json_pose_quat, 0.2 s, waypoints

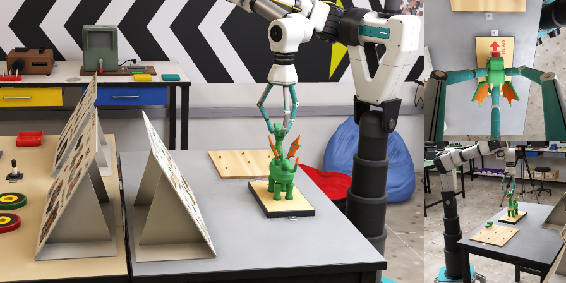R 452 -11 204, -1 0 -100, -52 85 0, 29, tips 0 -21 198, 18 13 199, -16 10 197. Base. Camera 1732 1241 709, -61 -74 -29, -78 63 3
{"arm": {"position": [0.452, -0.011, 0.204], "rotation": [0.006, 0.270, -0.963, 0.000], "gripper": 0.029, "thumb": [0.000, -0.021, 0.198], "index": [0.018, 0.013, 0.199], "middle": [-0.016, 0.010, 0.197]}, "base": [0.000, 0.000, 0.000]}

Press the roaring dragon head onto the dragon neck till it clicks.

{"arm": {"position": [0.454, -0.010, 0.186], "rotation": [0.008, 0.274, -0.962, 0.004], "gripper": 0.014, "thumb": [0.000, 0.007, 0.188], "index": [-0.017, -0.009, 0.182], "middle": [0.017, -0.009, 0.182]}}
